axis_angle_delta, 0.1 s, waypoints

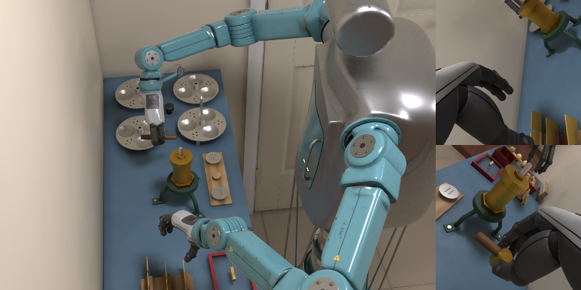R 518 -161 129, 0 0 -100, -5 100 0, 15, tips 15 31 124, 24 61 126, 6 60 125. L 445 218 152, 31 -2 -95, -61 76 -22, 69, tips 15 -5 125, 24 -89 125, 6 -89 125. Base. Camera 344 1092 1386, 0 -70 -72, -100 0 0

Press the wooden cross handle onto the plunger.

right position: -1.2 2.0 4.9; rotation: 0.31 0.93 0.19 0.3; gripper: 0.1; thumb: 0.3 3.1 -1.3; index: -0.3 -1.7 -0.7; middle: -0.1 -1.4 -0.7
left position: 0.0 0.0 0.0; rotation: 0.22 0.46 -0.86 0.6; gripper: 7.0; thumb: 0.1 0.0 0.0; index: 0.0 -0.1 0.0; middle: 0.0 0.0 0.0
base: -0.1 0.0 0.0
